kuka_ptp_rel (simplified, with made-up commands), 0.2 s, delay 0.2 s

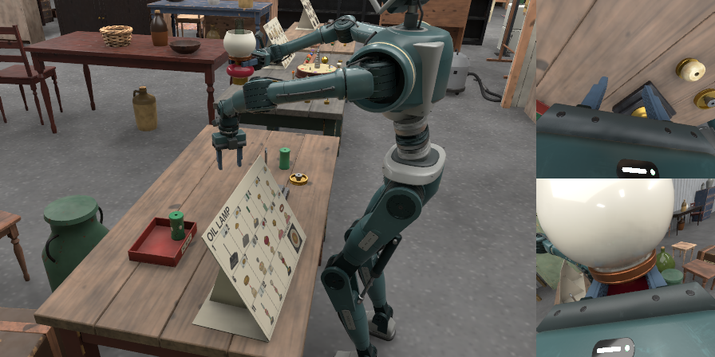R joints 96 28 -125 55 -141 -57 -118, 657 -81 401, 27 96 -1, 96 -27 1, 53. L joints 80 25 -109 67 -90 65 4, 546 174 105, 0 0 -100, -63 -77 0, 61. Torso joints 441. Base. Camera -212 1355 805, 40 -78 -48, -89 -46 1

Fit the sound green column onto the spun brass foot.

R: PTP_REL {A1 0.22, A2 0.05, A3 -0.03, A4 0.11, A5 -0.02, A6 0.05, A7 0.16}
R: GRIP(50.0)
L: PTP_REL {A1 1.31, A2 -4.48, A3 -1.25, A4 2.09, A5 -0.13, A6 0.01, A7 6.11}
SET_torso({t1 -1.9})
